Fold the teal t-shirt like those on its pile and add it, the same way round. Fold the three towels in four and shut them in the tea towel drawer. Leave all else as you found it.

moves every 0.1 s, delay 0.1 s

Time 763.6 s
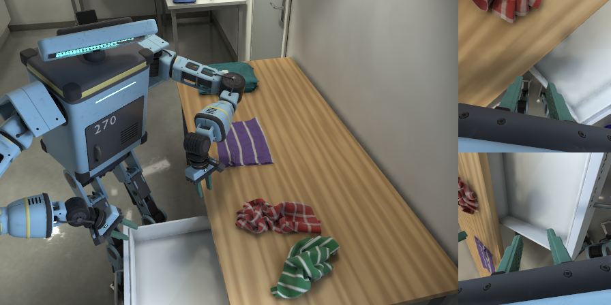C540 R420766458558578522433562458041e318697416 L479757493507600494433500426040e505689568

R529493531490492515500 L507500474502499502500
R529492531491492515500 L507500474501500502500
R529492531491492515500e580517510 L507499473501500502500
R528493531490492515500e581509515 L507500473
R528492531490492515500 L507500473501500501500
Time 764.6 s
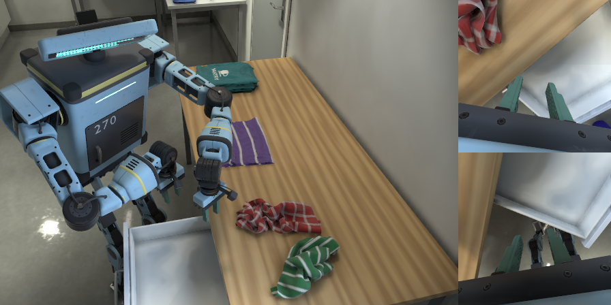C540 R452758490502600502433503426041e395711432 L486757464500600500434500425040e492689541

hold
hold
hold
hold
hold
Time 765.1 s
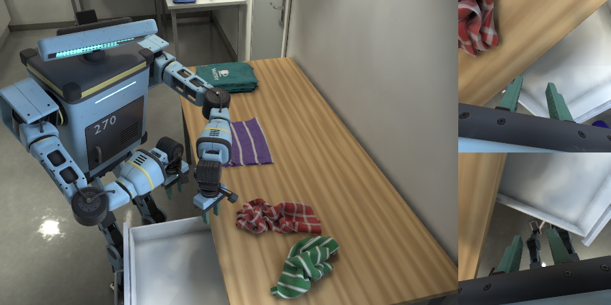C540 R453757491500600500434500425041e401710435 L486757463500600500434500425040e491689539

R500501500 L501500501
hold
hold
hold
B501501503
B502504511
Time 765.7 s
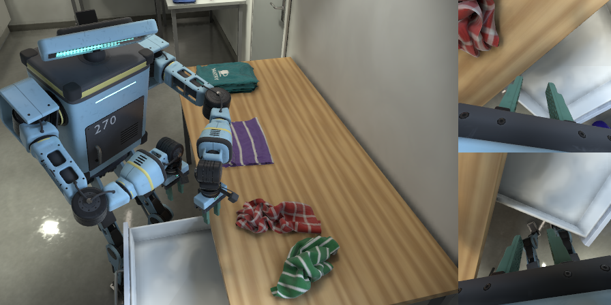C540 R453757492500600500434500425041e400711435 L486757463500600500434500425040e491689539

B504508522
B505512534
B507515544
B508519553
B509522560
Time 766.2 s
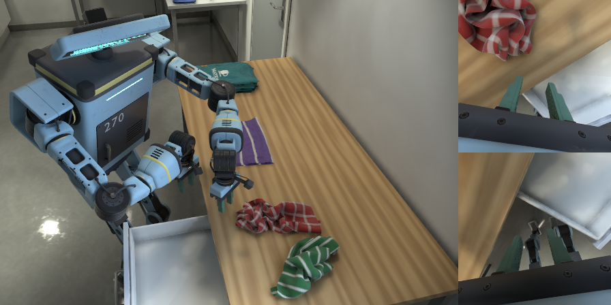C540 R464757503500600501443500418041e415711440 L500757479500600500443500418040e495689552

B510524567
B511526573
B512527577
R500500500 B512528579
B512528579
